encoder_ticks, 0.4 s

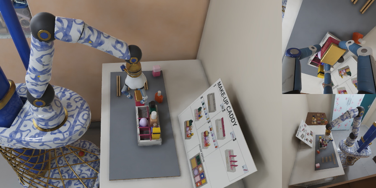R joints -18 11 1 112 0 51 -1, 450 136 145, 8 3 -100, 94 34 9, 56, tips 0 -30 144, 36 15 146, -36 15 146. Torso joints 461. Base. Camera 592 -624 1049, -11 65 -76, 98 18 2
1842,2176,2060,3326,2049,2633,2042,56,0,-30,144,36,15,146,-36,15,146,461,0,0,2048

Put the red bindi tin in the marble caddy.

1844,2216,2048,3362,2043,2551,2087,42,0,-32,144,24,14,144,-24,14,144,461,0,0,2048
